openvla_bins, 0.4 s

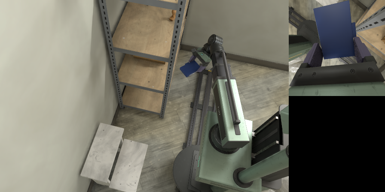R 314 -189 1411, -47 65 60, -51 -75 41, 75. Base. Camera 2129, 0 -48 -88

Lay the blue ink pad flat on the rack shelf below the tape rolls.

166 69 161 127 145 159 175 128 128 128
